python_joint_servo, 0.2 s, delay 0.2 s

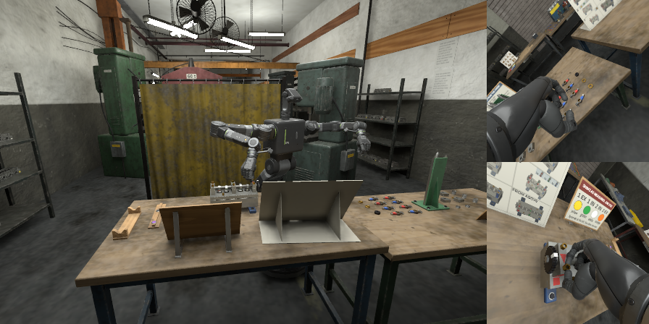R joints 69 110 -80 134 49 -72 91, 283 -511 137, 1 0 -100, 57 -82 0, 1, tips 15 35 106, 22 57 108, 7 45 70, -10 41 62, -22 41 56. L joints 43 88 -34 113 103 -57 -19, 412 360 204, 5 -5 -100, -77 63 -7, 12, tips 17 -28 107, 18 -66 108, 6 -43 74, -10 -40 66, -22 -39 60. Torso joints 288. Base. Camera 1312 -1233 590, -81 53 -26, 55 84 -1
right.servo_j([1.205, 1.926, -1.399, 2.335, 0.848, -1.259, 1.586])
right.gripper.move(0.001)
right.move_thumb(0.015, 0.035, 0.106)
right.move_index(0.022, 0.057, 0.108)
right.move_middle(0.007, 0.045, 0.070)
right.move_ring(-0.010, 0.041, 0.062)
right.move_little(-0.022, 0.041, 0.056)
left.servo_j([0.744, 1.538, -0.601, 1.968, 1.801, -0.990, -0.325])
left.gripper.move(0.012)
left.move_thumb(0.017, -0.028, 0.107)
left.move_index(0.018, -0.066, 0.108)
left.move_middle(0.006, -0.043, 0.074)
left.move_ring(-0.010, -0.040, 0.066)
left.move_little(-0.022, -0.039, 0.060)
torso.move(0.288)
base.move(0.000, 0.000, 0.000)

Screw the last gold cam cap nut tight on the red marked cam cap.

right.servo_j([1.204, 1.922, -1.399, 2.332, 0.847, -1.261, 1.587])
right.gripper.move(0.000)
right.move_thumb(0.020, 0.038, 0.105)
right.move_index(0.019, 0.054, 0.106)
right.move_little(-0.021, 0.041, 0.055)
left.servo_j([0.745, 1.535, -0.601, 1.966, 1.799, -0.992, -0.324])
left.move_middle(0.006, -0.044, 0.073)
